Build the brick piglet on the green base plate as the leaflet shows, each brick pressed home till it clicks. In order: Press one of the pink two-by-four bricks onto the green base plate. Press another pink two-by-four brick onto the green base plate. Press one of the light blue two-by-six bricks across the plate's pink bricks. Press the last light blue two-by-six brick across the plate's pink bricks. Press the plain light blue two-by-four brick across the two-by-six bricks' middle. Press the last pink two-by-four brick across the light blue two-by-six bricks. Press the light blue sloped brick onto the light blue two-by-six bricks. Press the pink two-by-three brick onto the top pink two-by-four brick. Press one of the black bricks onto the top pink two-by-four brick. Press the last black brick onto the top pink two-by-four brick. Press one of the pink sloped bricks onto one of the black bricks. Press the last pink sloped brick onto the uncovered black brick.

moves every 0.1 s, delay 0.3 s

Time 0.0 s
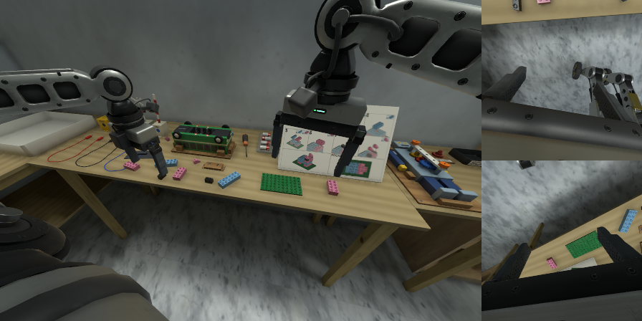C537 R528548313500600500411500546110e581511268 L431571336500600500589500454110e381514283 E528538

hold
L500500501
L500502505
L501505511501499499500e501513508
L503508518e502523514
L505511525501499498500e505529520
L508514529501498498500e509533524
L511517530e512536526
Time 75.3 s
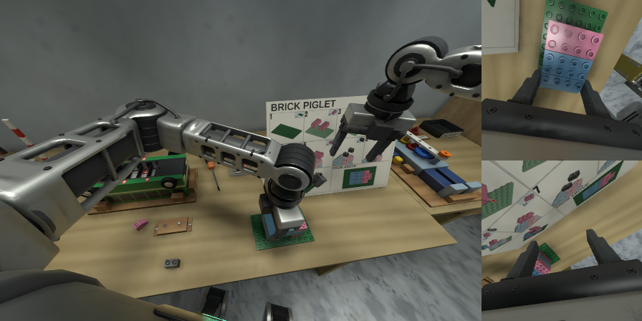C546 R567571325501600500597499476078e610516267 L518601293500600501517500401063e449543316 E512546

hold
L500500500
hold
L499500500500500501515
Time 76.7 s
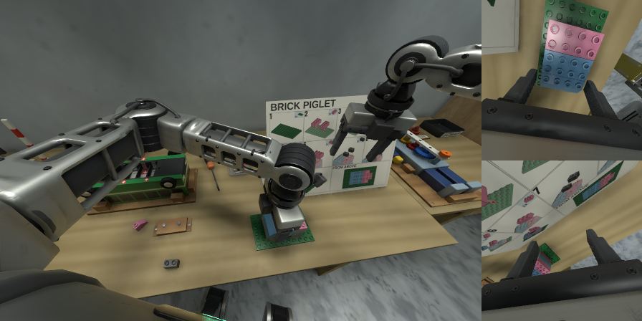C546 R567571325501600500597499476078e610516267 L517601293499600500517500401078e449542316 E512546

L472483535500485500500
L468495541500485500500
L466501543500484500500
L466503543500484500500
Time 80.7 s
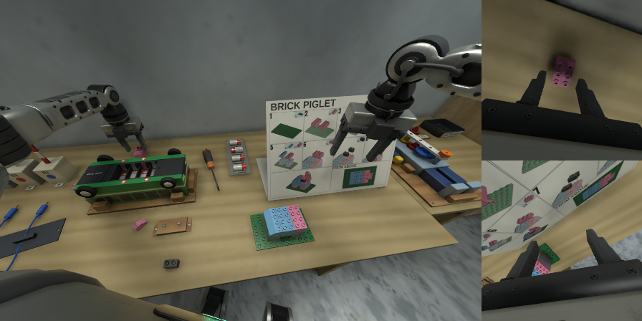C546 R567571325501600500597499476078e610516267 L391608367500600500598500520050e393538297 E512546

hold
hold
L500500500500500500460
L500500500500500500460
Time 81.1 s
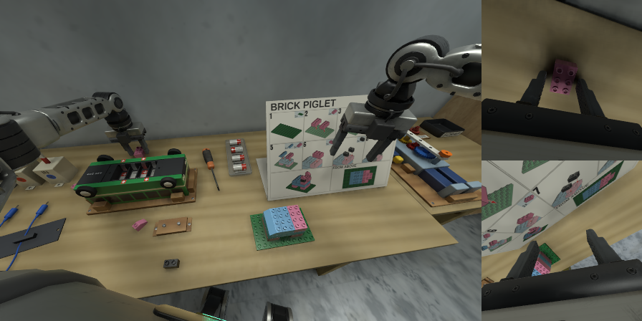C546 R567571325501600500597499476078e610516267 L391612367500600500598500520050e394540297 E512546

L500500500500500500460
L500500500500500500490
L500500500500500500490
L500500500500500500490
L500494500
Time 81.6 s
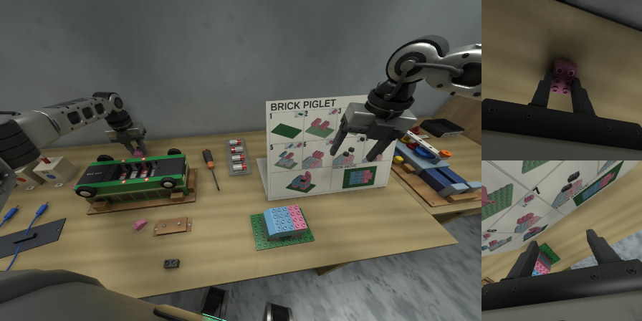C546 R567571325501600500597499476078e610516267 L391612367500600500598500520031e394540297 E512546

L500483500
L503469500500503500500
L507457500500508500500
L517455501500513500500
L530461501500514499500
L542473501499514500500e506489507
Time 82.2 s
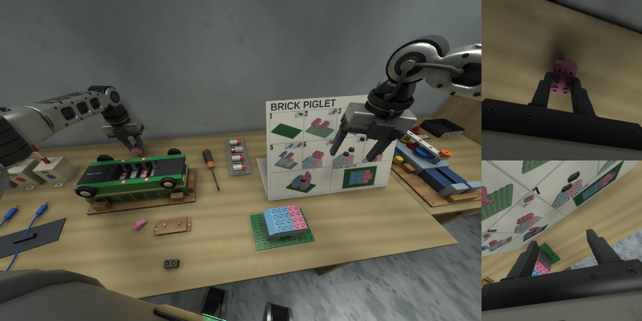C546 R567571325501600500597499476078e610516267 L392605367500600500598500519031e392538296 E512546

L550486501499514500500e510493509
L554495500500514500500e512497511
L554500498500514500500
L553500495500514500500
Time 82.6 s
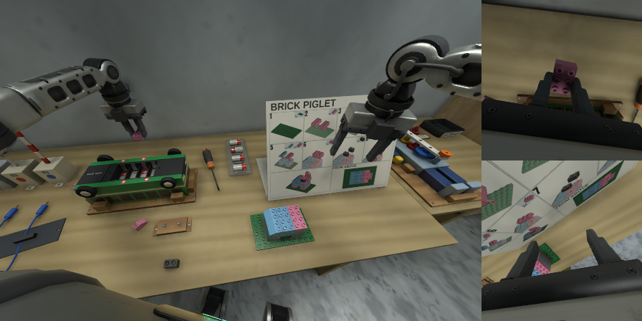C546 R567571325501600500597499476078e610516267 L406588368500600500600500496031e393531298 E512546

L553500492500514499500
L553500489500513499500
L552500486500513500500
L550500482500514500500
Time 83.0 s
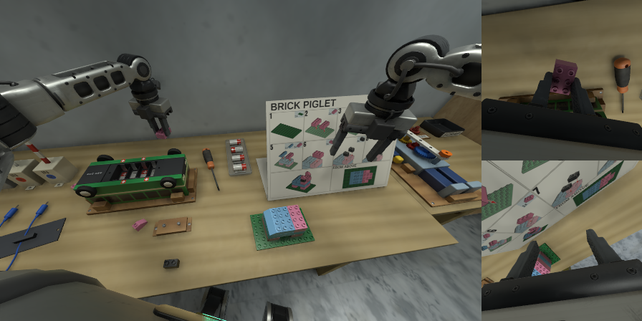C546 R567571325501600500597499476078e609516267 L426587367499600500598501478031e397531301 E512546

L549500478499514500500e515500509
L547500475499514500500e514498508
L546500472500514499500e514499508
L544500469500514499500
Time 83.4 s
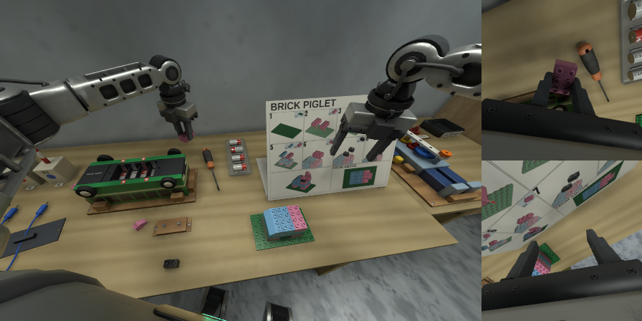C546 R567571325501600500597499476078e609516267 L449587362500600500591501459031e403533306 E512546

L543499468500514500500
L542499466500514500500
L541500465499514500500
L540500464499513500500
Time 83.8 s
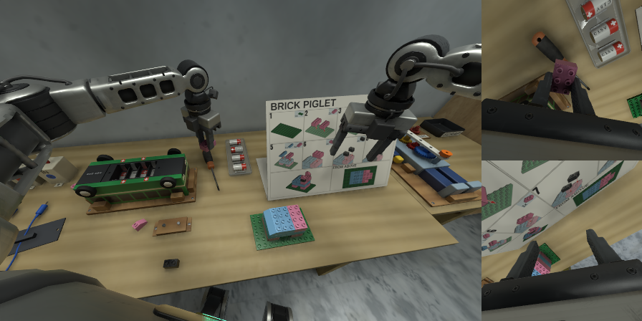C546 R567571325501600500597499476078e610516267 L471587348500600500579500439031e411533310 E512546

L540500464500513500500e525501508
L540500464500514500500e529500508
L540500465499514500500e534499508
L540500465499514499500
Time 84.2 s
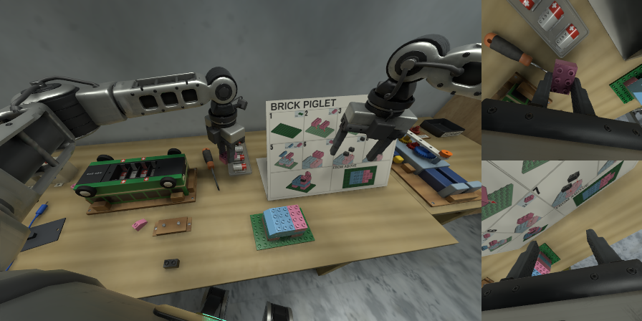C546 R567571325501600500597499476078e610516267 L487587335500600500567500426031e418534313 E512546

L540500465500514499500
L540499464500514500500
L540500464500514500500
L541501465500514500500
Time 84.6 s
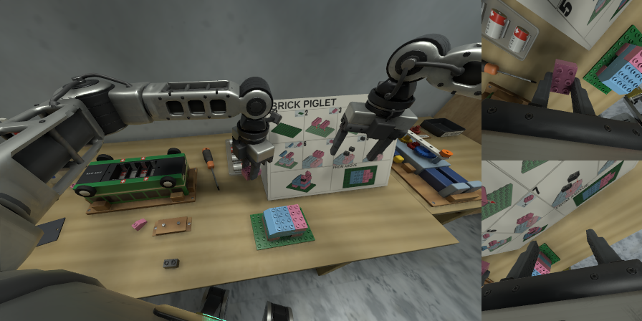C546 R567570325501600500597499476078e609515267 L504586320500600500550500413031e432533316 E512546

L540504465500514500500
L534508470500512499500
L524513479500509499500
L513512489500506499500
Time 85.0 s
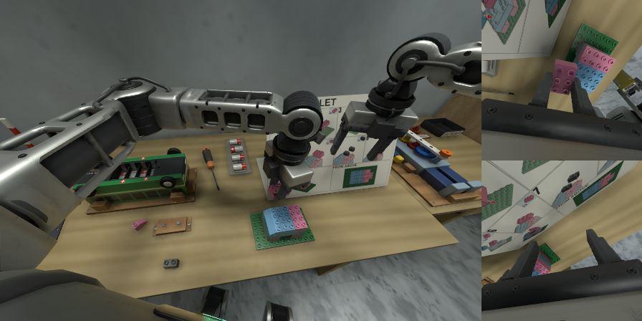C546 R567570325501600500597499476078e609515267 L524586303499600500528500404031e456535316 E512546

L505506495
hold
hold
hold
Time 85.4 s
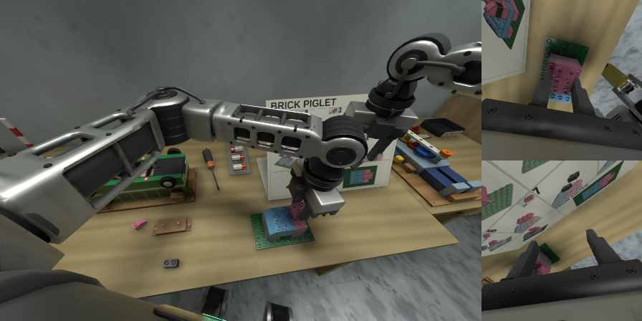C546 R567570325501600500597499476078e609515267 L533591296500600500517500401031e463537314 E512546

hold
L499504501
L499508501500500501500
L499509501e501502499
L500507500
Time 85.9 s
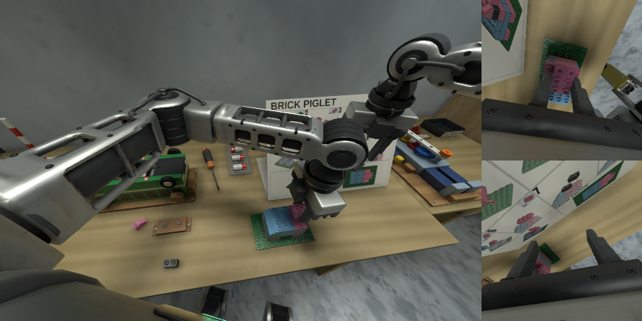C546 R567570325501600500597499476078e609515267 L533591295500600500517500401031e463537314 E512546

hold
hold
hold
L501502498
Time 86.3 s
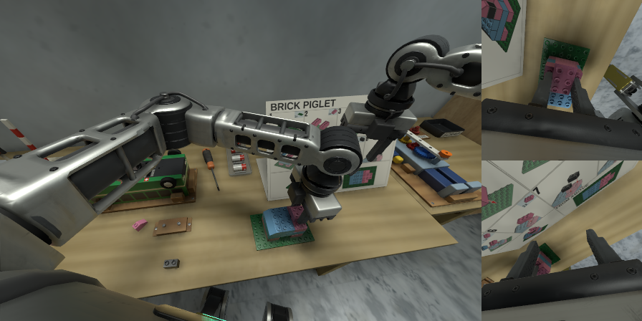C546 R567571325501600500597499476078e610516267 L533595296499600500517500401031e463539314 E512546

L501501498
L501501498
L501501499
L500504499
L500508500
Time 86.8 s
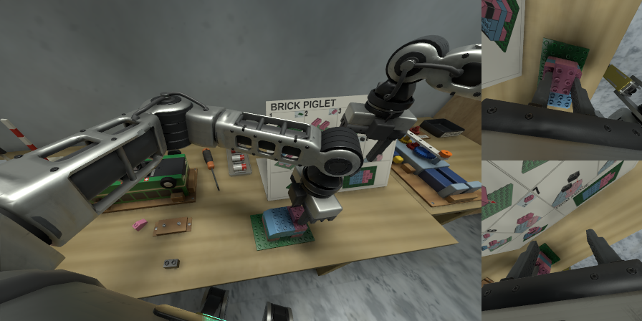C546 R567571325501600500597499476078e610516267 L533595295499600500516500401031e463539314 E512546

L500512500
L500514500
L500514500
L500513500
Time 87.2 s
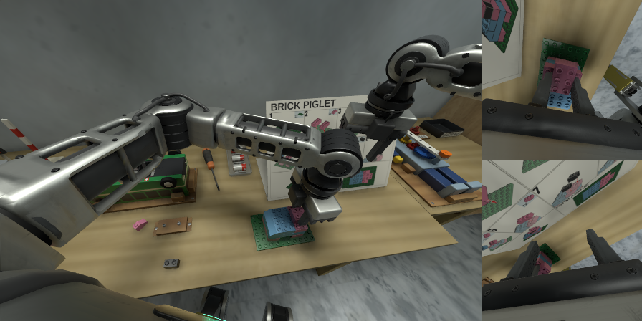C546 R567571325501600500597499476078e610516267 L533596295500600500516500401031e464540314 E512546

L500507500499500500500
L500502500
L500500500
hold
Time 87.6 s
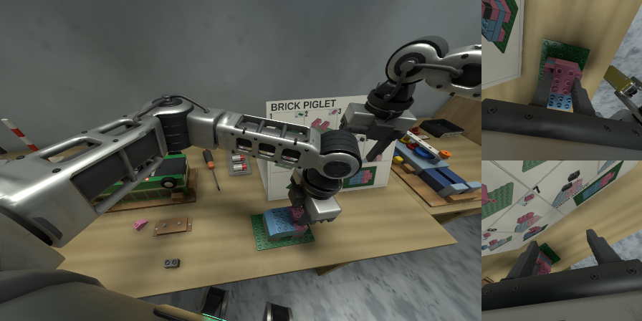C546 R567571325501600500597499476078e610516267 L533596296500600501517501401031e464540314 E512546

hold
hold
L500500500500500500515
hold
hold
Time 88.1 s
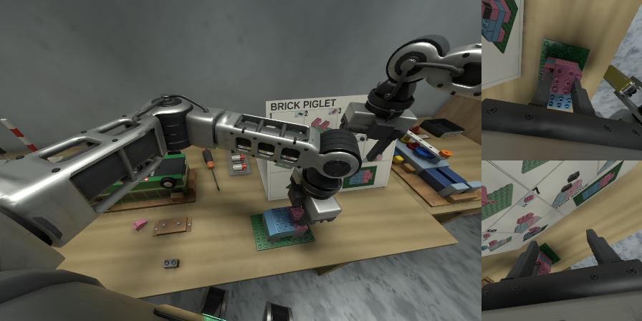C546 R567571325501600500597499476078e610516267 L533596295500600500517500401031e463540313 E512546

hold
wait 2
L500498500
L500489500
L498480500500502500500
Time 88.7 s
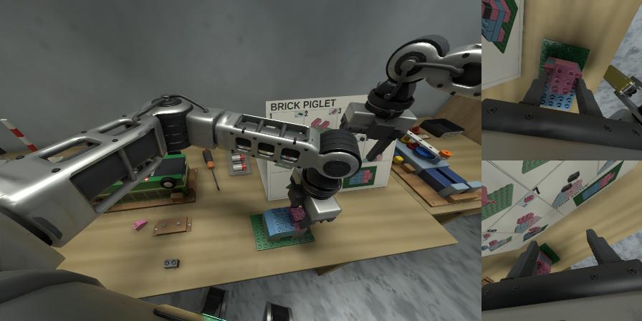C546 R567571325501600500597499476078e610516267 L533596295500600500517500401046e463540313 E512546

L485475501500510500500
L471476503500518500500e472483509
L459487504500524500500
L452500504500526501500
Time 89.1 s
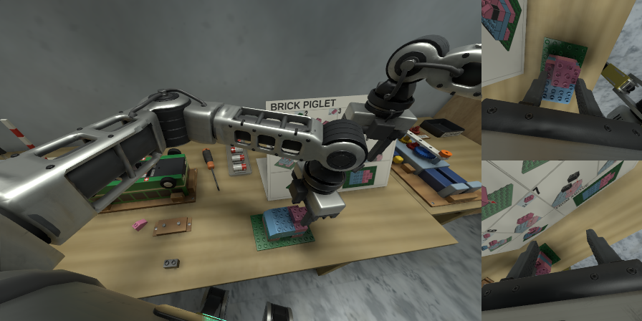C546 R567571325501600500597499476078e609516267 L531589295500600500511500401046e461536315 E512546

L449510504499527501500
L452515504499526501500
L465518503500521500500
L479517501500515500500
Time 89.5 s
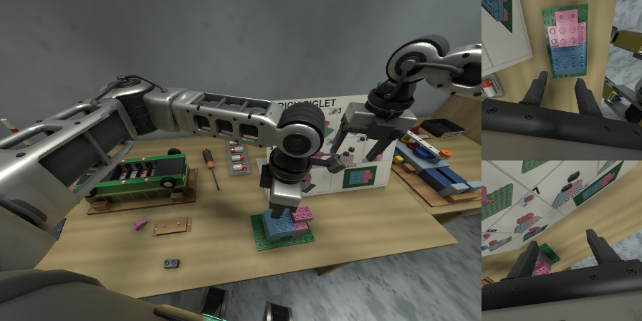C546 R567571325501600500597499476078e609516267 L511587297500600500474500404046e442534317 E512546

L490511500500508501500
hold
hold
hold
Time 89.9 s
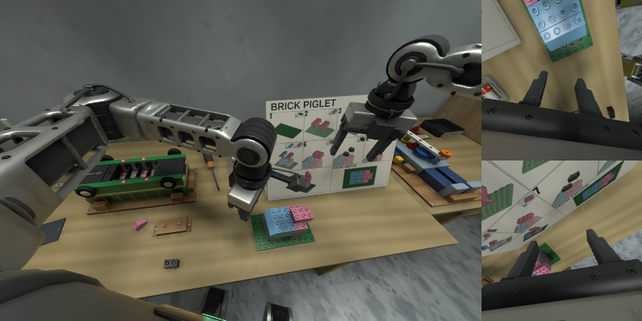C546 R567571325501600500597499476078e610516267 L501593297500600500452500412046e431537316 E512546

B496500505
B485500519
B470499537
R498498498 L498500498 B460498550
R498498499 B459498551
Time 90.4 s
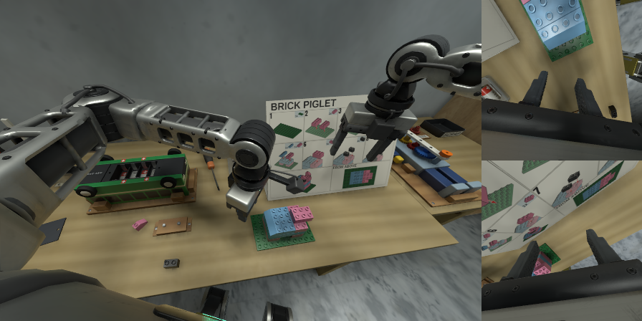C546 R567571325501600500597499476078e608516266 L501593297499600500452500412046e429537313 E512546

L500500500 B467499541
B481500523
R502502501 B495500512
R502502501 B501500518
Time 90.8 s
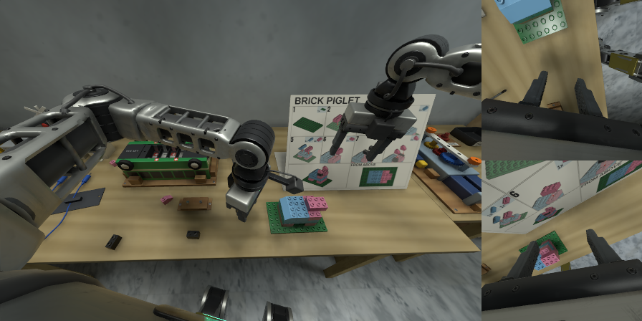C546 R567571325501600500597499476078e609516267 L501593298500600500452500412046e430537314 E512546

B502500536
B501500552
R498499500 B500500562
B500500564
